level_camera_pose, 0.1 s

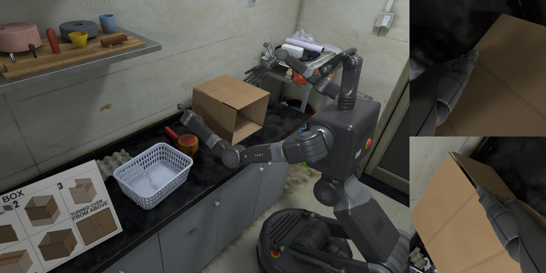R 259 651 1466, -79 19 -58, -20 82 54, 25, tips 56 104 75, 26 140 101, 5 148 108, -18 145 97, -39 121 87. L 43 821 1295, 73 0 69, 22 -95 -23, 23, tips 55 -104 74, 26 -141 100, 6 -142 112, -17 -146 95, -39 -121 87. Base. Camera 934, 1 60 80, 100 -2 0
R565663616421519442480582554025t500500500i500500500m500500500r500500500l500500500 L511705574573500569522405477023t500500500i500500500m500500500r500500500l500500500 B500500500

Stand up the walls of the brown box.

R562666611421512439471579554028t500499501i501503496m500504496l500502497 L514706576574492566515405472025i501497496m499494495r499499499l500498497
